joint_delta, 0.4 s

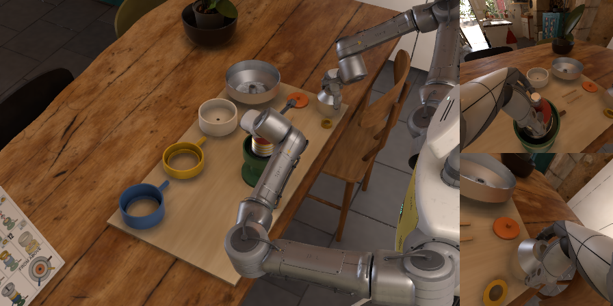R joints 63 116 -94 115 -125 54 -81, 375 -645 65, 0 0 -100, 42 -91 0, 78, tips 11 4 134, 26 99 136, 7 98 135, -11 47 60. L joints 79 13 -66 102 48 -64 92, 536 -291 205, -24 -47 -85, -91 42 2, 27, tips 15 -20 122, 17 -80 123, 7 -47 78, -11 -44 69. Torso joints 643. Base. Camera 314 924 1396, 18 -67 -72, -97 -25 -1

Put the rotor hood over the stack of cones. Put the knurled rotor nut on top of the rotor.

R528565567511595549390485t496521499i499492501m500489499r500500500 L492557515546525498486501t500500500i499501500m500500501r500501502 B500500500
